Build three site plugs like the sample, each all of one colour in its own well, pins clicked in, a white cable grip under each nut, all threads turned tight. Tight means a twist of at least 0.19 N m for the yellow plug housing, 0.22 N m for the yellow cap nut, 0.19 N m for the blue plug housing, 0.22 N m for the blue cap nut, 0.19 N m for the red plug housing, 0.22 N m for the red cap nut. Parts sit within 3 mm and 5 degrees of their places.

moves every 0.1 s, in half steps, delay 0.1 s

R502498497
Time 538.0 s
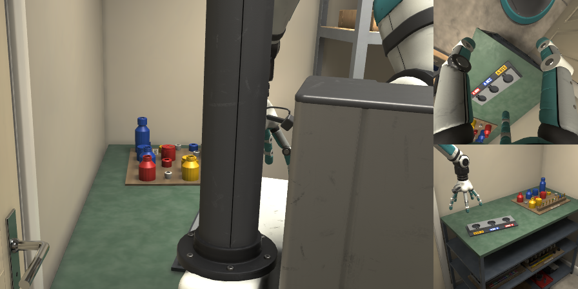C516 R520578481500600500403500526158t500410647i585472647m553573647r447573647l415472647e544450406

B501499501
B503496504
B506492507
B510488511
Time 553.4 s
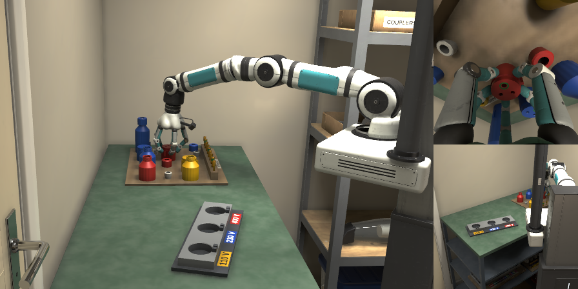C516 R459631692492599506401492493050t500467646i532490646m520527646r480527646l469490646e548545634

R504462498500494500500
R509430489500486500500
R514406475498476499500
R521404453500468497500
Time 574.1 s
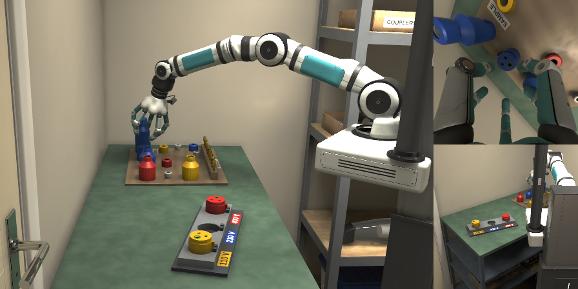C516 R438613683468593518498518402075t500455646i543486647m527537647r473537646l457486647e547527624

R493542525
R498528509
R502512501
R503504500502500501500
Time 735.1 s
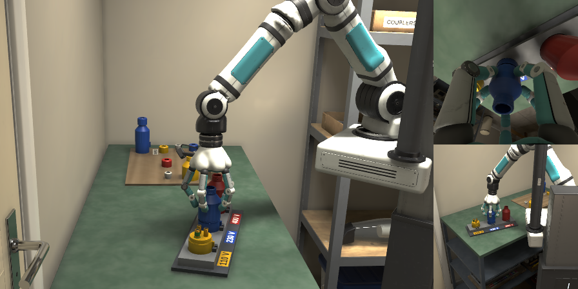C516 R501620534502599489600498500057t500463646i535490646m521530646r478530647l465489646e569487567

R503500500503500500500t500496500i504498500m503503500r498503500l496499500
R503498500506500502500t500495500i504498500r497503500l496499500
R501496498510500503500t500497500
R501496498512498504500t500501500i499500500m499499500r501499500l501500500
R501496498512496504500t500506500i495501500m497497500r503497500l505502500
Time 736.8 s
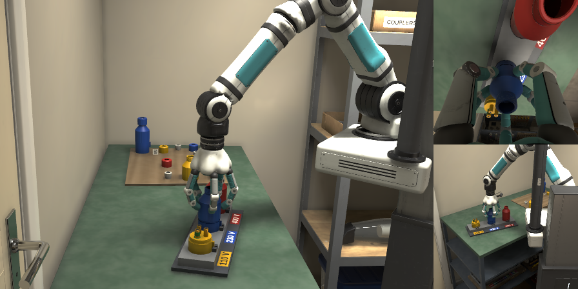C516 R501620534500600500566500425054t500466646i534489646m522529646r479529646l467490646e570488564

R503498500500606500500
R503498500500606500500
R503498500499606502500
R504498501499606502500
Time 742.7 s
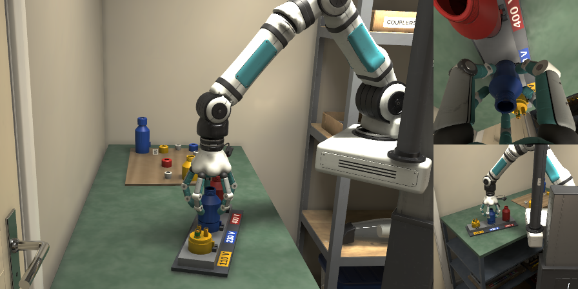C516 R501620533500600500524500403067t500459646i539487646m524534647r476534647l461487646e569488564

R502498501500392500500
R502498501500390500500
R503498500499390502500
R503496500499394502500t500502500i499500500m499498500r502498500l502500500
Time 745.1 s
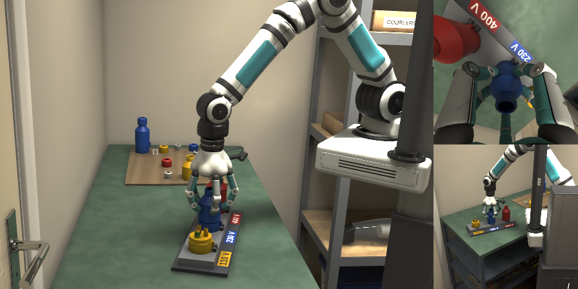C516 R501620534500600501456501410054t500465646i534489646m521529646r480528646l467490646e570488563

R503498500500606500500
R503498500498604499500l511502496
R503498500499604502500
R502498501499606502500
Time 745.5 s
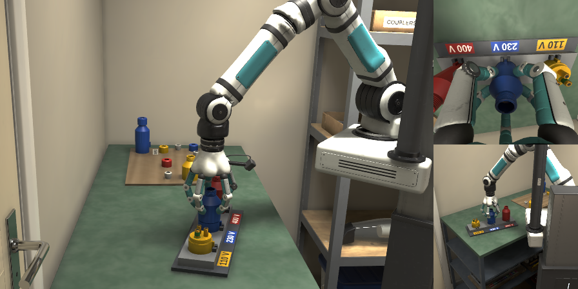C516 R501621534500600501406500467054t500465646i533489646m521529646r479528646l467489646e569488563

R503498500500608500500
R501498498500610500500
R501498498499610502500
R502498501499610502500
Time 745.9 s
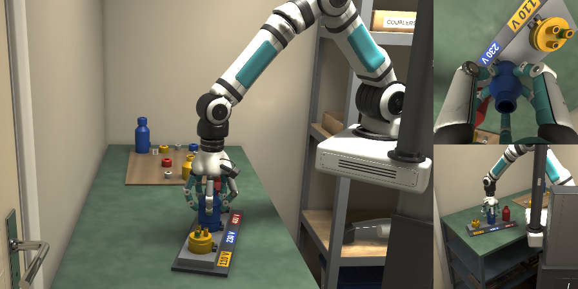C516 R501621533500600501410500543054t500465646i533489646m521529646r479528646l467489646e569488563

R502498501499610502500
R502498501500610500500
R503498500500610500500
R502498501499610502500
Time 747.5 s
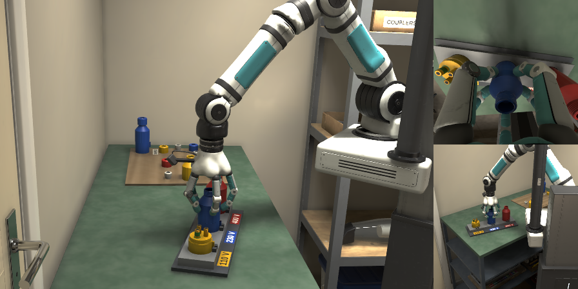C516 R500621534500600500582500558055t500465646i534489646m521529646r479529646l467489646e569488563

Rt500499500m501500500r500501500l499500500
R503498500499496502500t500499500i501499500m500501500r500501500
R503498500499470502500t500497500i503499500m502502500r498502500l497499500
R503498500500440500500t500497500i504498500m502503500r498503500
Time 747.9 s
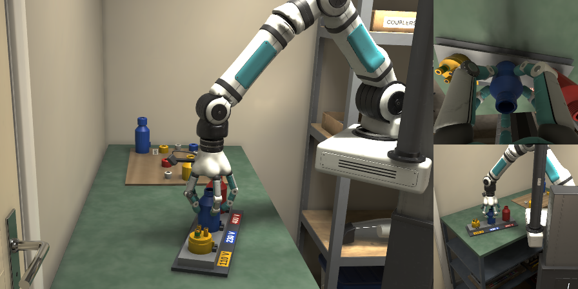C516 R501621533500600500579500561059t500463646i536489646m522531646r478530646l465489646e569488563

R502498501502414501500i502499500r498502500
R503498502502400501500t500498500i501499500r499502500l498499500
R503496502500394500500i501500500r499501500l498499500
R504498501500392500500
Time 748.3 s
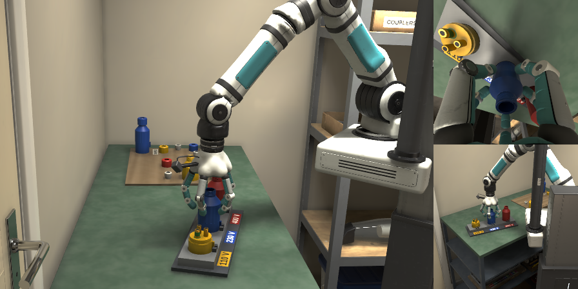C516 R501621533500600500527500596065t500460646i538487646m524533647r476533647l462488646e569488563

R503498500500392500500t500499500
R503498500500392500500l499500500
R502498501500398500500t500502500i498501500m498498500r502498500l502501500
R503498502500410500500t500506500i494502500m496495500r504495500l506502500
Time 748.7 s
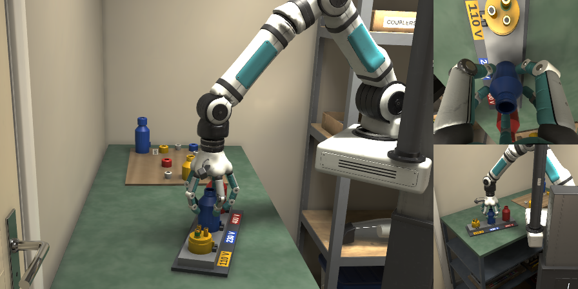C516 R501621533500600500450500587066t500459646i539487646m524533647r476533647l461487646e569488563

R503498502500432500500t500509500i491503500m497496500r503496500l509503500
R502498501500466500500t500504500i496501500m497496500r503496500l504501500
Rt500499500i500499500m501500500r500501500
Rt500502499i496501498m497495498r504496498l504502498
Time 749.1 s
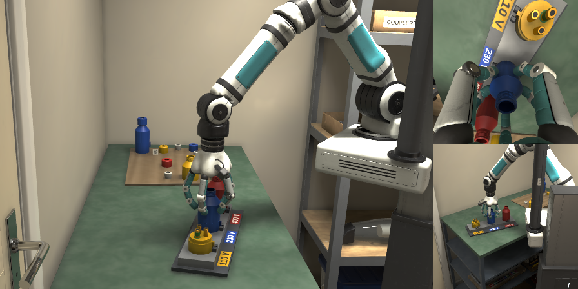C516 R501621533500600500421500561057t500464647i534489647m521530647r478530647l466489647e569488563

R502498501500512500500t500506498i491503497m495491497r506492497l509503497
R503498500500538500500t500509497i487504495m492489495r508489495l512504495
R503498500500566500500i488504496r507490496l512504496
R503498500500588500500
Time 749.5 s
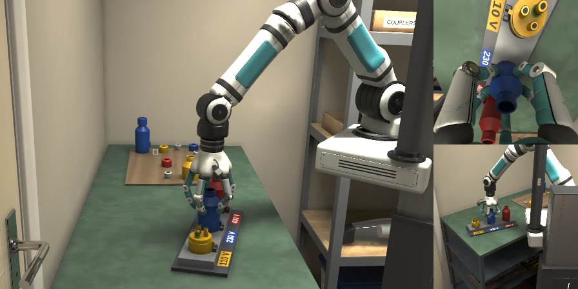C516 R501621533500600500433500574054t500465646i533489646m521529646r479529646l467489646e569488563

R502498501500592500500m493491496
R502498501500582500500
R502498501500572500500
R503498500499566502500
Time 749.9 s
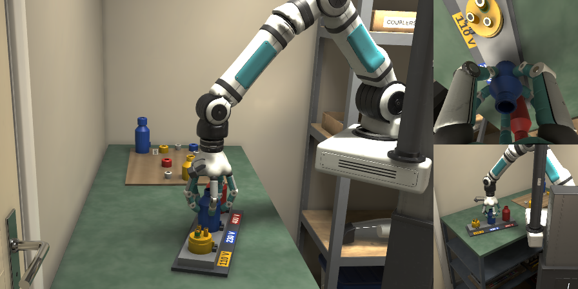C516 R501621534500600500489500599054t500465646i533489646m521528646r479529646l467490646e569488563

R503498500499564502500
R503498500500564500500i489506496m491492496r505489496l512501496
R500498500500564500500
R501498498500566500500i490508496m488493496r503487496l513499496
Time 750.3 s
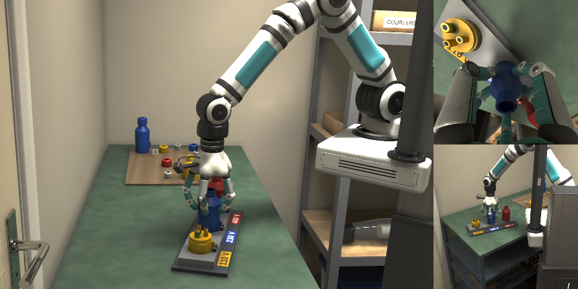C516 R501621534500600500535500594054t500466646i533487646m523528646r481530646l467491646e569488563

R503498500500554500500l514497496
R503498500500530500500i492512496m486495496r499484496l514495496
Ri493513496r498483496l515493496
Ri493514496m484496496r497483496l515494495
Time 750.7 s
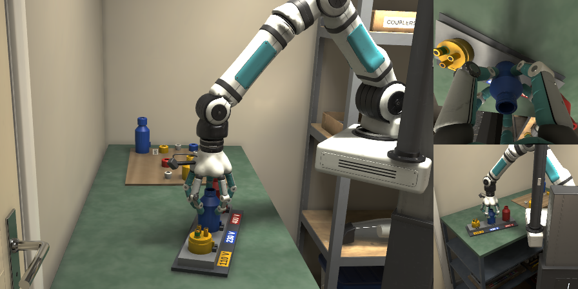C516 R500621534500600500560500580054t500466646i531486646m525526646r483532646l466491646e569488563

hold
R503496500500502500500t500504499i495505498m493497498r502492498l508499498
R503496500500498500500t500501500i499499500m499500500r502500500l501501500
R503496500499496502500t500499500i500499500m501500500r501501500l499501500
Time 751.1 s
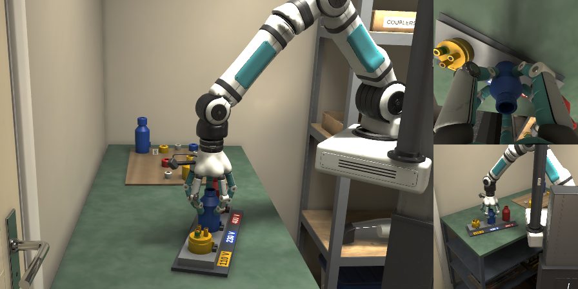C516 R500621534500600500559500581055t500466646i532488646m525527646r481532647l467489646e569488563

R503496500499498502500i500499500
R503496502500500500500t500499500i500499500m500501500r500500499l499500500
Rt500499500i501499500r500501500l499500500
Rt500496500i504498500m502504500r498503500l496499500
Rr498503500
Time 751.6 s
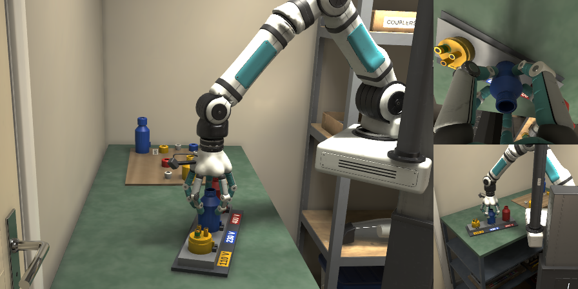C516 R501621533500600500557500582059t500464646i534486646m526528647r481533647l465490647e569488563

Rt500497500i503500500m500503500r497502500l497499500
Rt500498500i503501500m498502500r497499500l498499500
Rt500498500i502502500m497502500r497498500l499499500
Rm498502500l499499500
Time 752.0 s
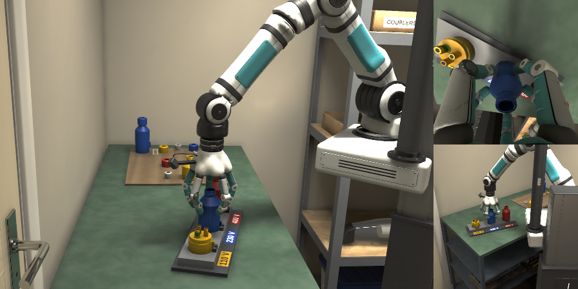C516 R501621533500600500558500582066t500460646i537486646m527531647r478536647l461488647e569488563

Ri501501500r498499500
R502500501
hold
hold
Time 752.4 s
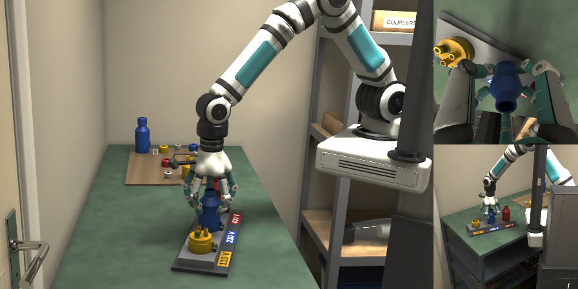C516 R501621534500600500558500582067t500459646i539487646m525533647r476534647l460488647e569488563

Rt500499501
hold
R503496500
R503482500
R502466501
R502446501
R502430504500498500500
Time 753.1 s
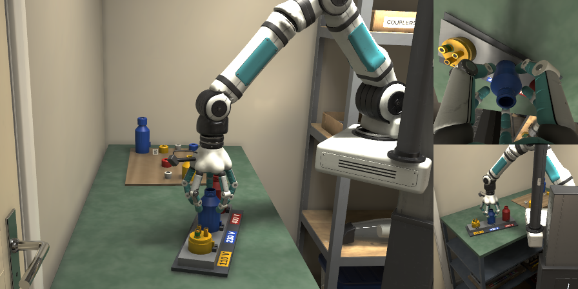C516 R500618533500600500558500582067t500458647i539487647m525533647r476534647l460488647e571487564

R500420520500488500500
R495420542500476500500t500499500i501500500m500501500r499501500l499499500
R489440577500460500500
R481466609500446500500
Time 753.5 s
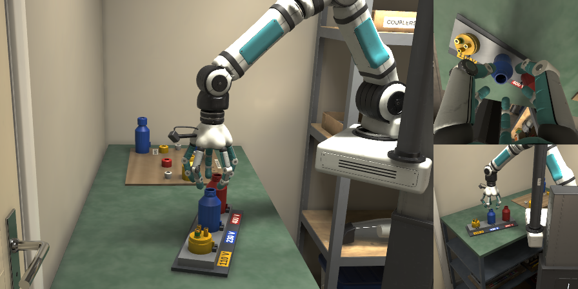C516 R500602538500600500550500586068t500458647i539487647m525533647r475534647l460487647e578481569

R478490627500438500500i501500500
R478502630502438501500
R479514628503440500500
R481518627503442500500
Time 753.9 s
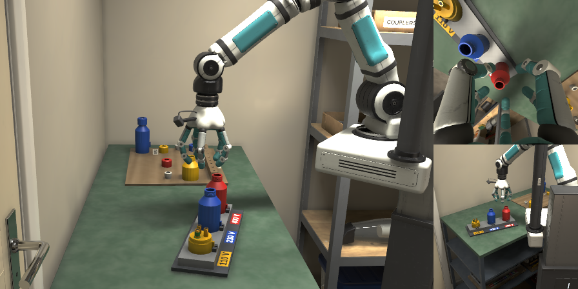C516 R496598563500600499510501599069t500457647i540487647m525534647r475535647l460487647e579479578

R481520627500442500500
R481520627500444500500
R481520627502444501500
R479518625502444501500
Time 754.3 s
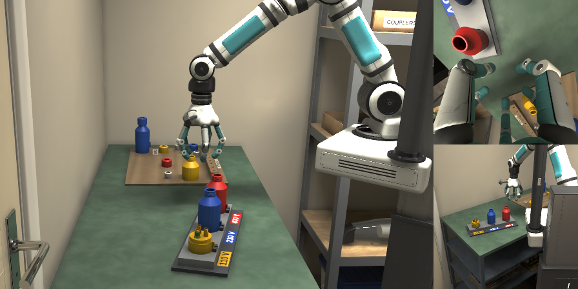C516 R491603590501600499469501595069t500457647i540487647m525534647r475535647l460487647e574481588

R479520625502444501500
R479522625502444501500
R481524622502444501500
R484526616502446501500
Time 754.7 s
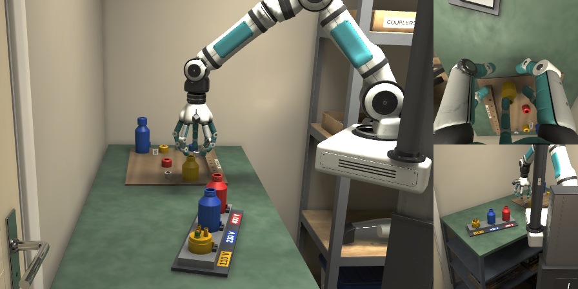C516 R487608616500600499434501575069t500457647i540487647m525534647r475535647l460487647e568486598

R485528597502462501500
R490526575502480501500
R495524546502490501500
R497518523
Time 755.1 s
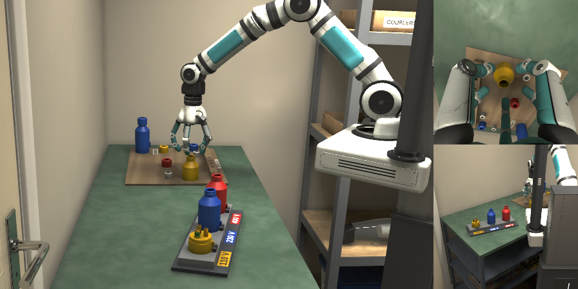C516 R483614638500600499415500553069t500457647i540487647m525534647r475535647l460487647e563494608

R501510508
hold
hold
hold
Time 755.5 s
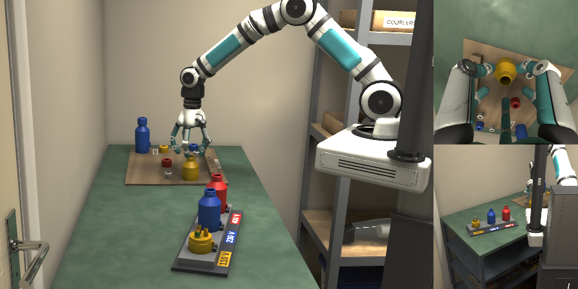C516 R483617641500600500414500552069t500457647i540487647m525534647r475535647l460487647e561496610

hold
R502510501500498500500
R503524500
R503538500500500500500
R503546500
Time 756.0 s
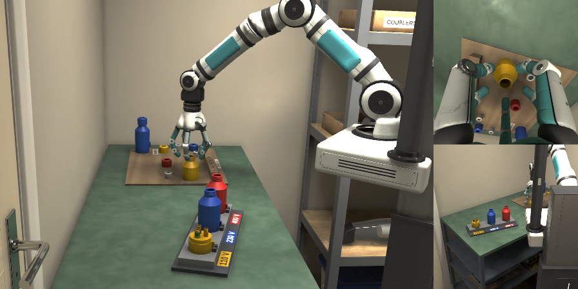C516 R483620641500600500414500551069t500457647i540487647m525534647r475535647l460487647e560497610

R503550502
R503546502t500503500i498500500m499498500r501498500l502501500
R503534500t500506500i495502500m497496500r503495500l505502500
R503520500t500509500i492503500m495493500r505493500l508503500
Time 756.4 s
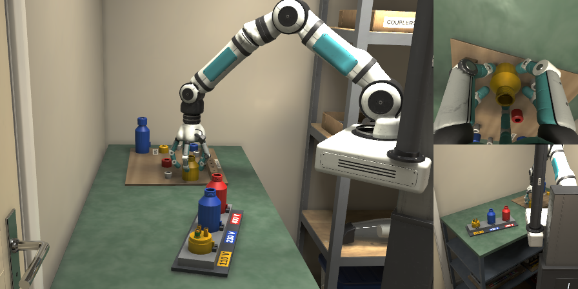C516 R483631641500600500414500551067t500459647i540487647m524533647r475534647l460487647e556502612

R503508500t500506500i495502500m497496500r504496500l505502500
Rt500506500i495501500m497496500r504496500l505502500
Rt500502499i499500499m499499499r501498499l502501499
Rt500510496i488504496m492489495r508489495l513504495
Rt500518492i478507490m485480489r515479489l523507489
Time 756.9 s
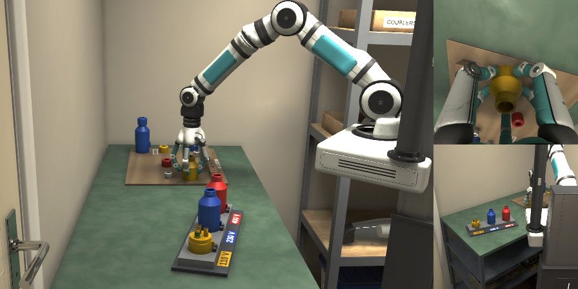C516 R483633641500600500414500551056t500465647i534489647m521529647r479530647l465489647e555503612

Rt500523489i471509485m481474484r519474484l530509484
hold
Rm482475485r518474485l529509486
R502494501l528509486
R502480501500496500500i473509486
R503458500500488500500
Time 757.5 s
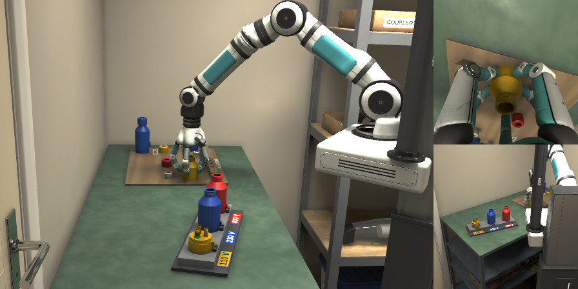C516 R483633641500600500414500551053t500467646i532490646m520528646r480529646l467489646e555503612

R505424491500468500500
R506396479500448500500
R507390465500432500500
R509400449500424500500
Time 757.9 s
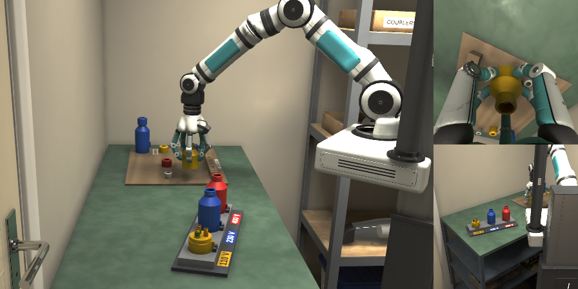C516 R483618639500600500405500531053t500467646i532490646m520528646r480529646l467489646e561496609

R509420436500420500500
R510436425498418499500
R512454416498418499500
R514466407500418500500
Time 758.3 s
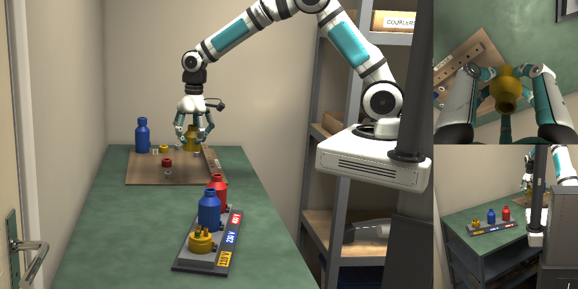C516 R484601626500600500404500474053t500467646i532490646m520528646r480529646l467490646e569486601

R514478400500418500500
R515486393500420500500
R516494391498420499500
R516496391498418499500
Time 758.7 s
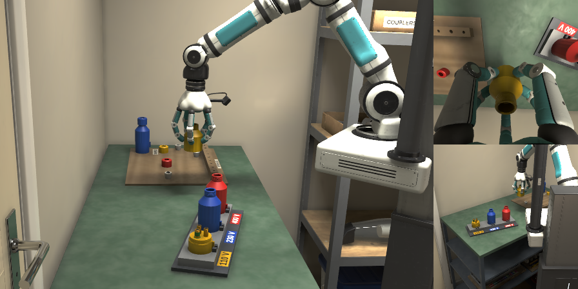C516 R486596604500600500435500424053t500467646i532490646m520528646r480529646l467490646e574482592

R516496391500418500500
R514494390500420500500
R514494390497420500500i473510486r517474485l528510486
R516496391497420500500
